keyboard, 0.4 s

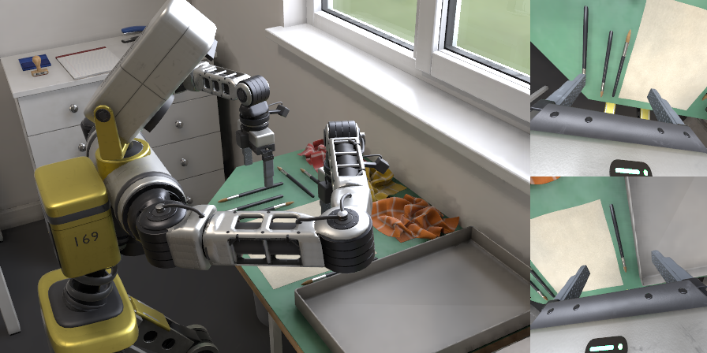R 120 754 1072, 0 100 0, 43 0 -90, 110. L -55 753 1322, 0 100 0, 43 0 -90, 110. Base. Camera 875, -3 50 86, 100 5 0

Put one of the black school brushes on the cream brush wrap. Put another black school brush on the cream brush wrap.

R> f31 s2 e1 x51 L> f31 s2 x51
